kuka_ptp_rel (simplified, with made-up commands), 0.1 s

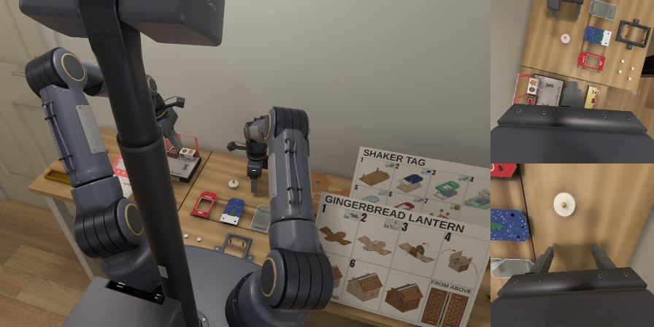R joints -23 78 -8 59 -15 51 113, 578 22 36, 0 0 -100, 99 14 0, 74. L joints 23 33 11 91 -4 54 -93, 501 266 201, 5 -37 -93, -99 -15 0, 0. Torso joints 573. Base. Camera -309 -215 974, 70 22 -68, 30 -95 0

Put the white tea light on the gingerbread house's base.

R: PTP_REL {A1 -0.95, A2 -0.46, A3 0.04, A4 -0.19, A5 0.25, A6 0.91, A7 0.57}
